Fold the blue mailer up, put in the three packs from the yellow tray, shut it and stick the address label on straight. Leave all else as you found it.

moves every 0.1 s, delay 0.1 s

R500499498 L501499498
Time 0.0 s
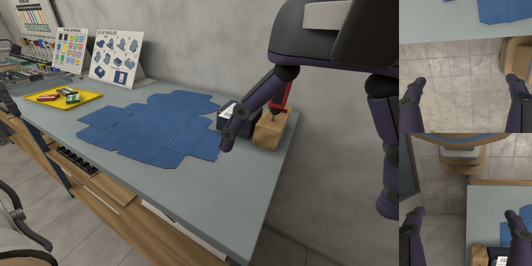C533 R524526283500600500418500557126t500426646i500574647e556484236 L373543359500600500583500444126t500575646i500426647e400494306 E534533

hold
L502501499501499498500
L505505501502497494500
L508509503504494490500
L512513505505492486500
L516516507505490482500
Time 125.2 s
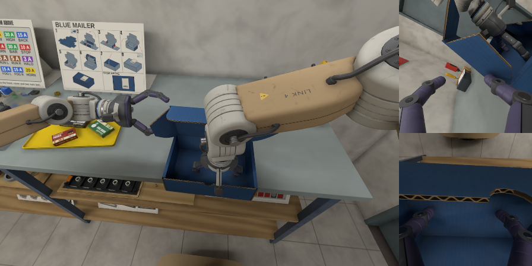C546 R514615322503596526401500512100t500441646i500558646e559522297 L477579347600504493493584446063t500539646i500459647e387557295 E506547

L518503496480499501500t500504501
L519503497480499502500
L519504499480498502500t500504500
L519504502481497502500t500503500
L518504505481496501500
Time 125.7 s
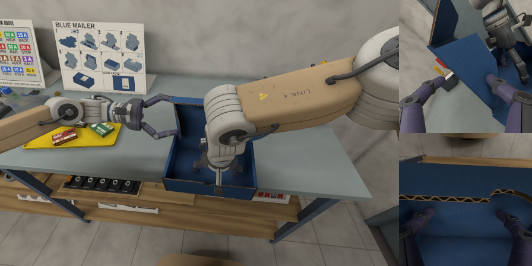C546 R514615322503596526401500512100t500441646i500558646e558523297 L484581346600505493491563423066t500542646i500459647e390560296 E506547

L518505507481496501500
L516505510481495501500t500499500
L514505513482494501500t500499500
Rt500502502 L513504517483495501500
L513504518484498501500t500498500
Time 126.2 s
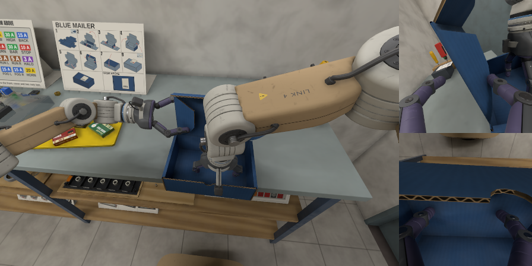C546 R514615323503596526401500512100t500441646i500558646e558523297 L491584352600506499497535406067t500543646i500459647e396564299 E506547

Ri500503501 L509502513490499500500
Rt500502501 L503501504t500497500
R501509498t500502500 L494499491
L486499482t500497500
L479499481t500497500
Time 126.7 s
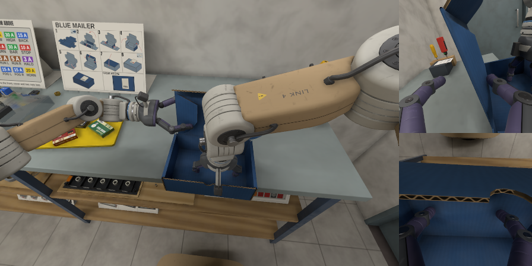C546 R514615322503596527401500512100t500442647i500558647e558522297 L491585353600506499498523403066t500542646i500459647e397565299 E506547

L475498484
L471497488
L467495490
L464493491t500501500
L465492492e479487488
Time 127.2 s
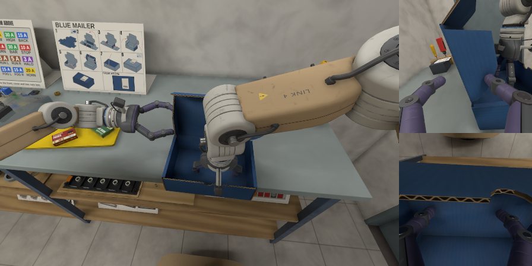C546 R514615322503596527401500512100t500442646i500558647e558522297 L477584347600507500498523403064t500540646i500459647e388564293 E506547

Ri500503500 L479494495
hold
Rt500502500 L501499498
hold
R501507498t500507500i500495500 L501499496501501501500t500506500i500494500
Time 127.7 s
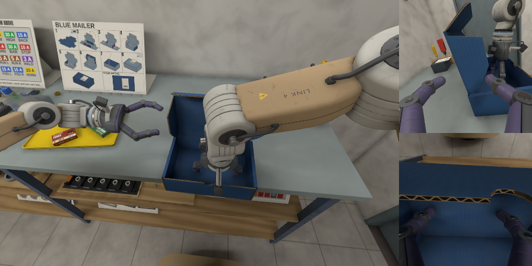C546 R514615322503596527401500512100t500442646i500559646e558522297 L470582346600506499498523403065t500541646i500459647e382561289 E506547

R501496498t500512500i500488500 L501499482505504505500t500518500i500483500
R501484498i500487500 L501499467509507510500
R504469498500500502500t500509500i500487500 L501499457512509513500
R509460497501500506500i500494500e524471496 L501499456512510513500
R516455498501500510500t500503500i500494500e539465493 L503499458512510513500
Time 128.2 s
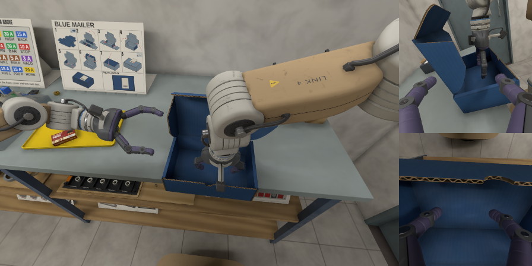C546 R515607321501597526401498512075t500454646i500545646e560519296 L470583332598520492485534407098t500558646i500443647e377556285 E506547

R520454498501500513500t500504500 L505499463512510513500
R524461498500501516500t500500501i500491500 L510499474513510514500
R526471500499502518500t500512499i500476496 L515499486512510514500
R527482501498502520500t500505500i500494500 L519498494512510513500
R527488502498501521500t500501500i500507501 L520498497512510513500
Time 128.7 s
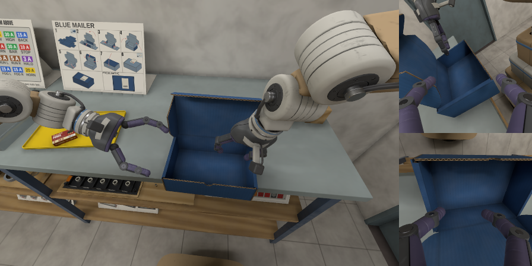C546 R525589322477593527405472514050t500462646i500529645e588507292 L474583319588545483461547420099t500559646i500443647e374549285 E506547

R528490501498501520500 L520498497512510514500
R528490501498502520500t500497500 L521498498512510514500
R527491501497502520500i500503500 L521498498512509513500
R528491502498502521500t500499500 L521498498513509513500
R527491502498501521500 L520498497513509513500
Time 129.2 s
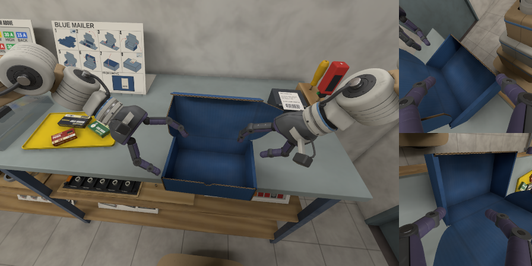C546 R538583323443578525423439518064t500459646i500540647e624522274 L484584318570569482436551442099t500559646i500443647e389540301 E506547

R526492502498501520500 L520499497512509513500
R525493505498502520500 L519501499512509513500
R524494508498502520500 L517504501512510513500e538476518
R524495510499502521500 L515505502512510513500e538474514
R523496511499501521500 L514506503512509513500e539471510
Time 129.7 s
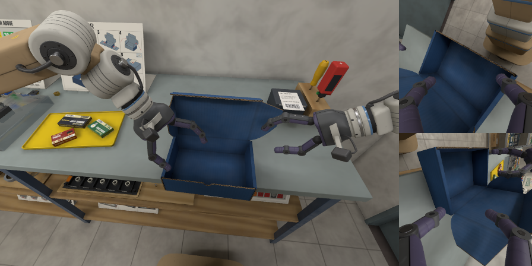C546 R549580325422557525447418522065t500459646i500540647e634532261 L492586319552584487419545463099t500559646i500443647e403532309 E506547

R523497512499502521500 L514507503512509513500e539473508
R522496512499502520500 L514507503513509513500e543471504
R521497511499502520500 L513508503513509513500e543477502
R520496513499502520500 L514508503513509513500e545477499
R512496518500502517500 L513512502512509512500e544481496
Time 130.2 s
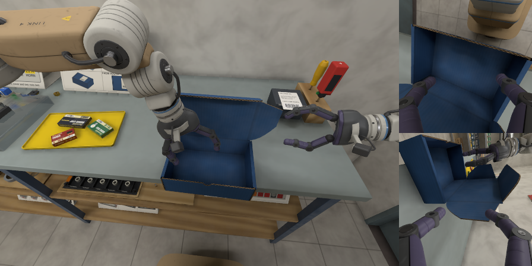C546 R561577332407527527480405525065t500459646i500540647e636541255 L499590321530595500406530486099t500559646i500443647e423518312 E506547

R503497524500501513500 L511517502512509512500
R497497528499501512500 L508525501513509513500
R496497527499501511500 L507531500513509513500
R497498516500502507500 L506534498512509512500
R498498505 L505533498511508510500
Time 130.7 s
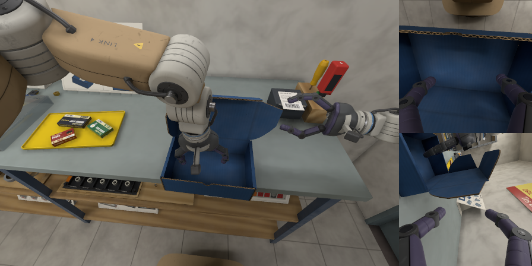C546 R563576345404505528502404526065t500459646i500540647e629552264 L504604323508598520401506508099t500559646i500443647e449516309 E506547

R499498499 L502527498507505506500
L500520498
R498498499500500500500 L498517499
L499515499
L499509499
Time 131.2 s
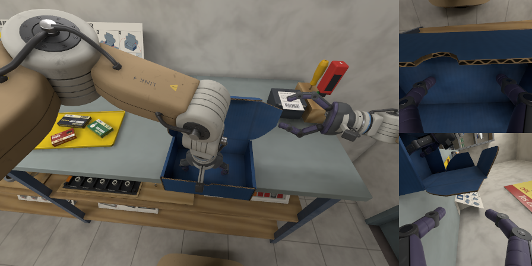C546 R563575345404505529503403526065t500459646i500540647e630552264 L505615323504597525401501512099t500559646i500443646e455523309 E506547

L499507499500500501500
Li500499501
hold
R499499500 Lt500499500i500498501
hold
R492499501 Lt500498501
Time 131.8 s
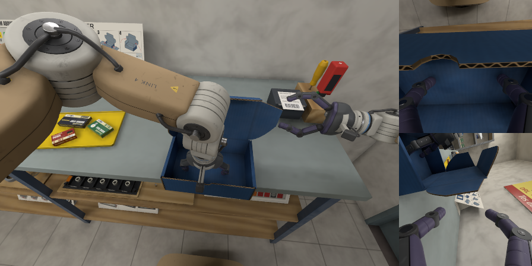C546 R563576346404505529503403526065t500459646i500540647e629552265 L505615324504597526401501512100t500560645i500443646e455523309 E506547

R478500505501499500500 Lt500498501i500498502
R471500503502497501500
R474500496501495501500 Li500497502
R484500487498494502500 Lt500497501i500497501
R490500482494495502500
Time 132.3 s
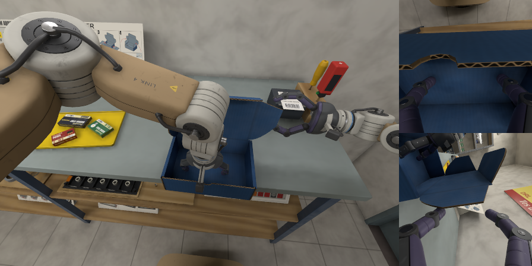C546 R553576345403503523503403526065t500459646i500540647e626554269 L505615324504597526401501513100t500559646i500443647e455523309 E506547

R492501481490497502500
R490502483485499502500
R488502488482500503500 Li500496500
R486502492481500503500
R485502495481499503500
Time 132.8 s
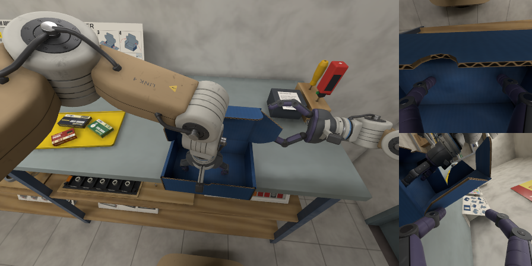C546 R548578338402504520507413549064t500460646i500540647e628555265 L505615323504597526401501513100t500559646i500443647e455523309 E506547

R484502498481499503500
R483503500482500503500
R483503502481501503500 Lt500497500i500496500
R483503503481502503500t500498500e493503507 Li500495500
R482503506482503503500
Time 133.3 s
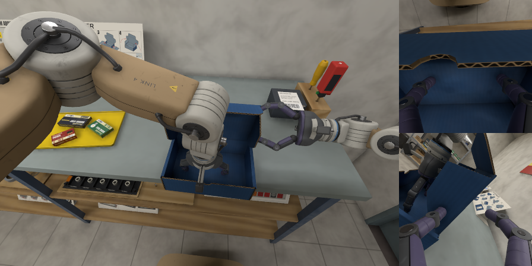C546 R542580339402505519510432572064t500460646i500540647e626558268 L505615324504597526401501513100t500559646i500442647e455523309 E506547

R483503508482503503500 Lt500497501
R484504510482504503500t500498500
R487504512482505503500
R489505514482506504500
R490505517483505504500
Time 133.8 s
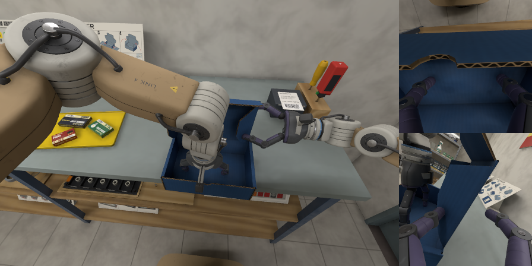C546 R535583344403507523519461590066t500457646i500540647e620561272 L505615324504597526401501512100t500559646i500442646e455523310 E506547

R492505521484503504500t500501501 Lt500497501
R494503519488502503500
R496501511493501501500
R501499497t500503500 Lt500497501
R506499484
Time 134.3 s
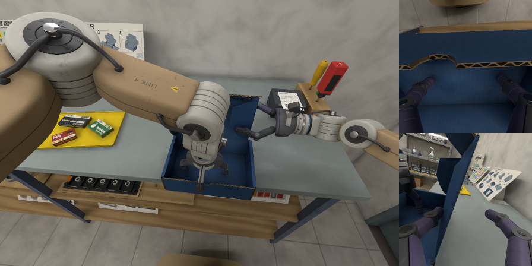C546 R533585351403507524522479595067t500456647i500540647e615562277 L505615324504597526401500512100t500558646i500442646e456523309 E506547

R513499477t500504500
R518498477t500503499
R523497480t500503499
R527496482
R531495483t500499500
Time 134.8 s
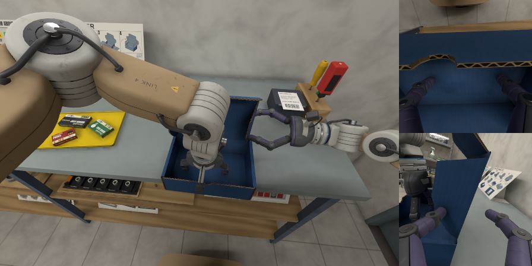C546 R543584340404507525523479595063t500461646i500540647e625562266 L505615324503597526401500512100t500558646i500442646e456523309 E506547

R533492483
R526492486
R513495492 Lt500497500
hold
hold
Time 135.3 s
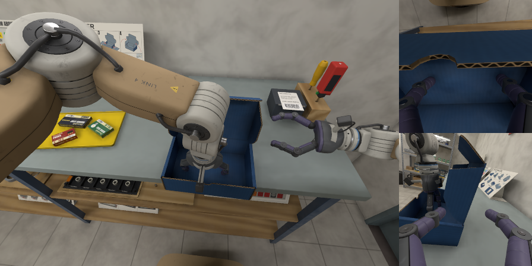C546 R554582335403507525523478595064t500459646i500540647e631559259 L505615324504597526401500512100t500558646i500442646e455523310 E506547

hold
Lt500498501i500496501
hold
R497499500
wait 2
Li500495500
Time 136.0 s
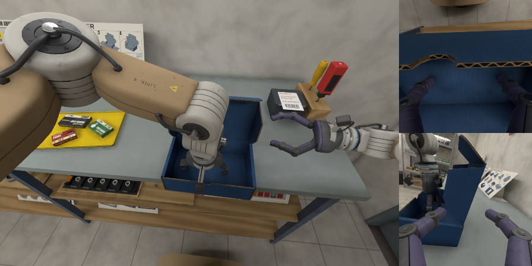C546 R553582335403507525523478595064t500459646i500540647e631559259 L505615324504597526401501513100t500559646i500442647e455523310 E506547

hold
R500497497 L499507499
R508492485 L500501500
R515486472501500499500e517487474 L500496503
R514484470504499497500e517482474 L503492508503500500500
R508486475507497495500 L504490512506500500500t500496500i500505500
R501488483511494492500 L506492517509500499500t500490500i500518501
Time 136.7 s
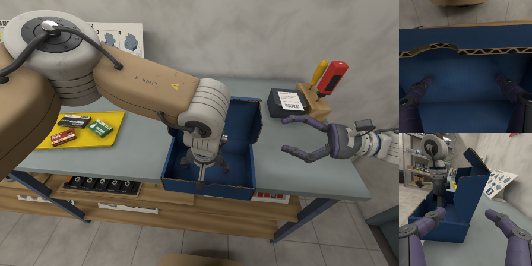C546 R558578326404509525522476595064t500459646i500540647e636554250 L505614325503596526401500513102t500557647i500438647e455522309 E506547

R497490490513493490500 L508496522512501498500t500502500i500501500e511497495
R495492493514492489500 L509498525513501498500t500506499i500498499e512500495
R494492493514493488500 L509498525512501499500
R493492493514493488500 L506498524509500499500
R494491493514493488500 L503498523t500501500
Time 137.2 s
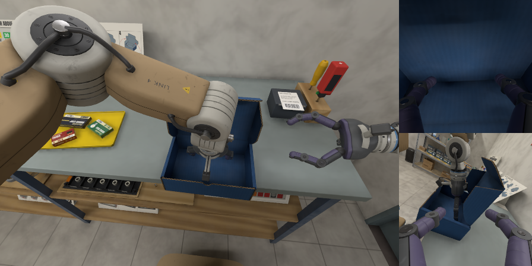C546 R557574321404520518507454588064t500459646i500540647e638547249 L510612337506590543401499514098t500558646i500443647e460521306 E506547

R494492493514493488500 L501499523502499499500
R494492493515493488500 L500499524502499499500
R494492492515493488500 L501499524502499499500e501514502
R494491492514493488500 L500499524502499500500e503512500
R494491493514493488500 L500499523501498500500e506510498
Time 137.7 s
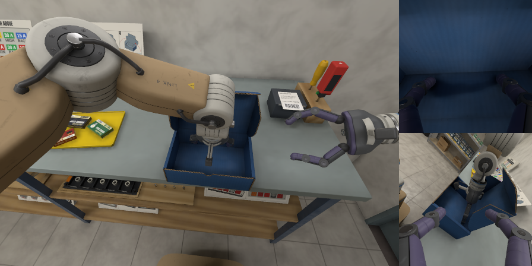C546 R555571317408536514485433573064t500459646i500540647e638541251 L512612350506587548401500512100t500559646i500442646e461525307 E506547

R493492493514493489500 L500497519e504510499
R493492492514493489500 L496494499501499499500e495501502
R493492491514493488500 L490489479
R493491491514493488500 L487481468501500498500
R493491492514493488500 L486473469499500497500
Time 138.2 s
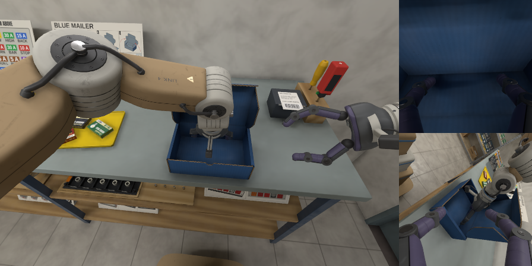C546 R552568314415551514463423552064t500459646i500540647e637536252 L511610353505587549401500510100t500559646i500442646e460526307 E506547

R494492493514493488500 L485463474498500495500
R494492493514493488500 L484456479497500492500e467463500
R493492492514493489500 L480455481495500490500e458463499
R493492491514493489500 L476459480494501489500e448472499
R493492491515494488500 L472465479492503486500e436485499
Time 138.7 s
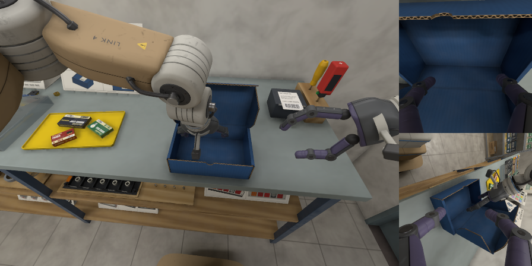C546 R550565310426564519440424523064t500459646i500540647e636530254 L502590340517587546401514510100t500559646i500442646e438508309 E506547

R494493492513494489500 L468472479491503485500e428497497
R496495495508496493500 L466475479490504484500e425509493
L465477479490504484500
L466477479490504484500
R499499499500500500500 L466477478490504484500
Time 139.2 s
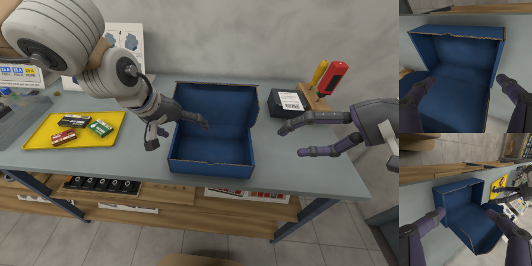C546 R549563308433570525430429508064t500459646i500540647e636527255 L489578331540586533408538512100t500559646i500442646e408509306 E506547

L466477478490505484500
L466478478490505484500
L465477478490505484500
L469479480490504485500
L479485486493503490500
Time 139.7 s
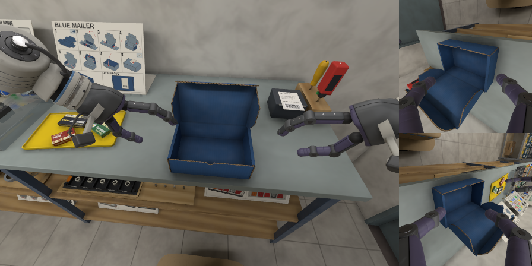C546 R549563308433570525430429508064t500459646i500540647e637527256 L471565319566573515425566509100t500559646i500442646e373521284 E506547

hold
L500498498499501499500
hold
hold
hold
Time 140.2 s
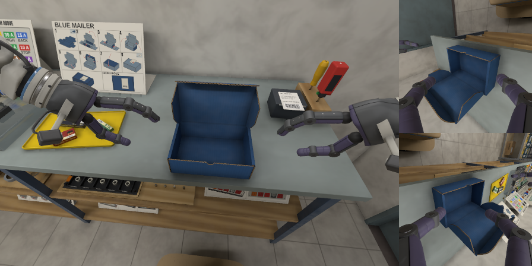C546 R549563308433570525430429508064t500459646i500540647e636527256 L468563317571570510430571508100t500559646i500442646e370523281 E506547

hold
R500498498
L499498499
hold
L499499498
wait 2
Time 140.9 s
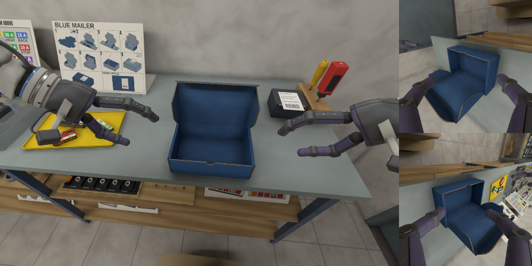C546 R549563308433570525430429508064t500459646i500540647e637527256 L467563317571570510430571508100t500559646i500442646e370523281 E506547

R500497498 L500497499
R500493498e499497502 L500493499e501498503
R500487499e499494504 L500486499e502495505
R500480499e498489505 L500480499e502490505
R500475499e498485505 L500475499e503487505
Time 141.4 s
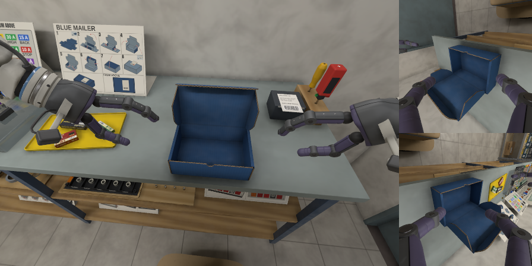C546 R549563308433570525430429508064t500459646i500540647e636529256 L467563317571570510430571508100t500559646i500442646e371526282 E506547

R499473499e497485506 L500473498e503486505
R499477499e497486505 L500478498e503487505
R499477499e498485504 L500477499e502485505
R500479498e498484503 L500479499e502484504
R500476498e498482503 L500476499e502482503
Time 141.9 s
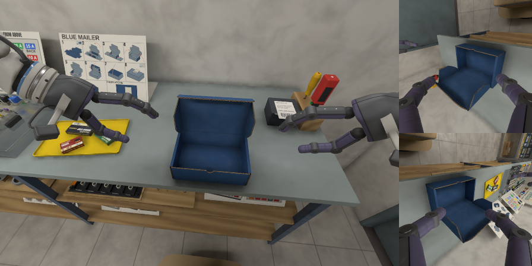C546 R549561309433570525430429508064t500459646i500540647e635531259 L467561318571570510430571507100t500559646i500442646e372528284 E506547

R500479499e498484503 L500480499e502484503
R500481499e498485503 L500481499e502486503
R500482499e498486503 L500481499e502487504
R500478499e498483503 L500478498e503484504
R500476499e498481503 L500476498e503481504
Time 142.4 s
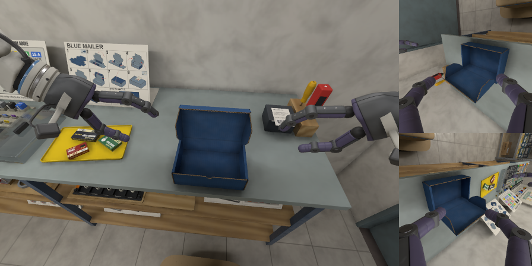C546 R549561310433570525430429508064t500459646i500540647e635533260 L467561318571570510430571508100t500559646i500442646e373530286 E506547

R500475498e498481503 L500476498e503481503
R500477498e498482504 L500476499e503482504
R500476499e497482504 L500476499e503483504
R500478499e497484504 L500478499e503485504
R500482499e498486503 L500483499e503487504
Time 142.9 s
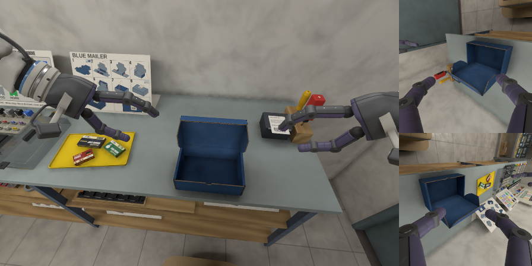C546 R549561310433570525430429508064t500459646i500540647e634535262 L467561318571570510430571508100t500559646i500442646e373533287 E506547

R499489498e498491503 L501488499e503492503
Re498498503 Le502499504
R500498498
hold
R500498499
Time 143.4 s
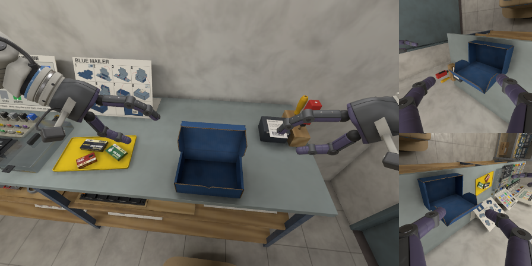C546 R549563310433570525430429508064t500459646i500540647e634538262 L467563319571570510430571507100t500559646i500442646e374536288 E506547

hold
B501501498
B506502487
B513502469
B521503451
L501499501 B526504440
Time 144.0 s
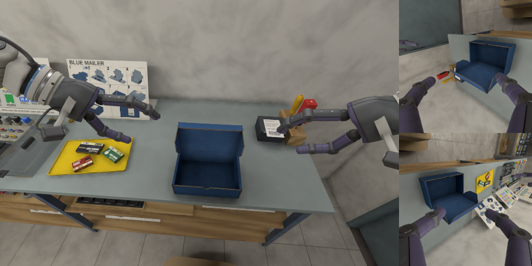C546 R549563311433570525429430508064t500459646i500540647e635538262 L468563319571570510430571508100t500559646i500442646e376536293 E506547

B528504436
B525503441
B520503454
B512502472
hold
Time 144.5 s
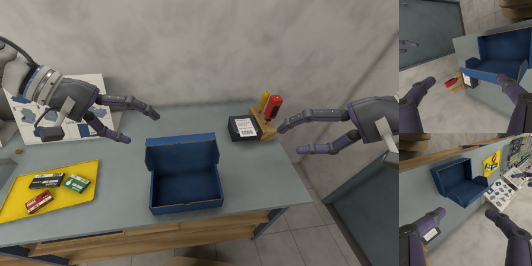C547 R549563310433570525430429508064t500459646i500540647e634537261 L467563318571570510430571507100t500559646i500442646e374535287 E506547

hold
hold
hold
hold
hold
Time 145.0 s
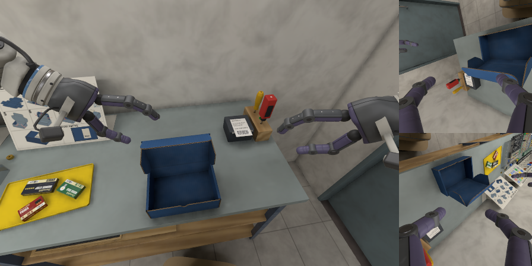C546 R549563310433570525430429507064t500459646i500540647e634538263 L467563319571570510430571508100t500559646i500442646e374535288 E506547

hold
hold
L497520502499498500500t500488500i500512500
R500499499 L495542507497496501500t500493501i500510501
L493554509496495501500t500497500i500504500
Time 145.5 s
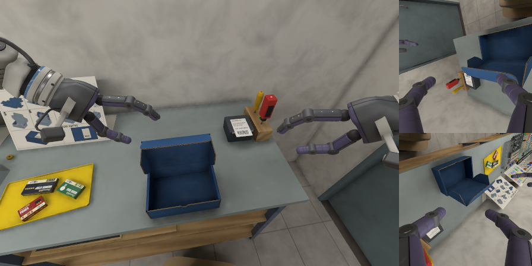C546 R549563310433570525430429508064t500459646i500540647e634538263 L467566319571570510430571507095t500556646i500444647e374537288 E506547

L492554509497494501500t500497500i500501500
L492553507497494501500t500494500i500515499
L493553507497494501500t500500499i500504500
L492554508497494501500t500498500
L491551510497494501500
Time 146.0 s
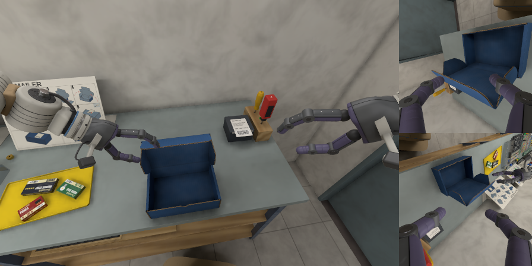C546 R549563310433570525430429508064t500459646i500540647e634538263 L464593324569572511428570495073t500548646i500458647e372548284 E506547

L485541514495491502500
L479531518493487504500t500499500
L469518522490482506500
L461507523488479507500
L454500522487478509500
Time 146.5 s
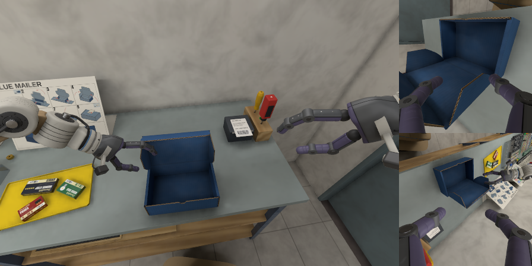C546 R549563310433570525430429508064t500459646i500540647e634538262 L452614334561578516428563470076t500547646i500454647e373554282 E506547

L451498518487478510500
L450499511488479511500e499486504
L447501507488480511500e499487503
L448505501490482511500e498487502
L448510497490484512500e498486500
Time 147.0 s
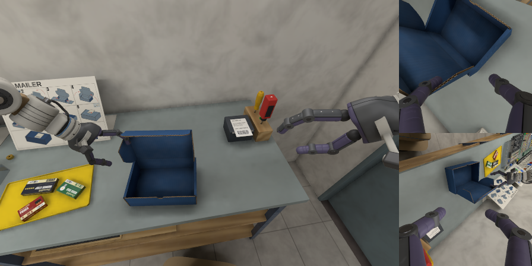C546 R549563310433570525430429508064t500459646i500540647e634538262 L429615341543589517436543436076t500547646i500454647e372548283 E506547

L450515493491485512500e498488500
L453519491492487511500e499494500
L453522488492488511500e499496498
L455523487493488511500
L455522485493488511500
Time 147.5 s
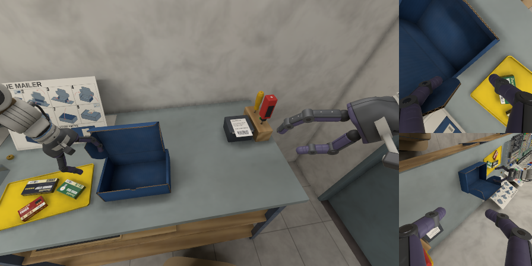C546 R549563310433570525430429508064t500459646i500540647e634538262 L400625337520598509450518415076t500547646i500454647e370544282 E506547

L456521482494489511500
L456519481494490511500
L460517482494491510500
L475510488496495507500
L491503495
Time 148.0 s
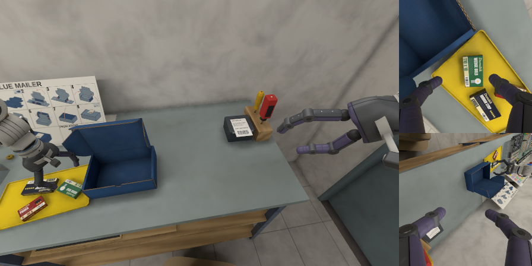C546 R549563310433570525430429508064t500459646i500540647e634538263 L380634330503600501464502407076t500547646i500454647e370545280 E506547

hold
L501498499
hold
hold
L501498499
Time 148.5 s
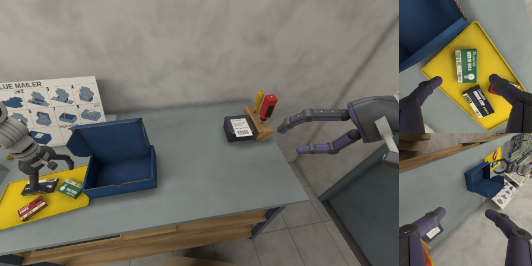C546 R549563310433570525430429508064t500459646i500540647e634538263 L377636329500600500465500406076t500547646i500454647e370546280 E506547

hold
L500507499500499500500
L498521498
L496529497
L495530497
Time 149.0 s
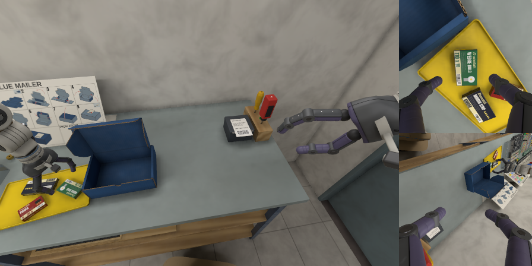C546 R549563310433570525430429508064t500459646i500540647e634538263 L376642329500600499466500406076t500547646i500454647e371547281 E506547

L497524498
L499519498
L500515498
L500513498
L501509499
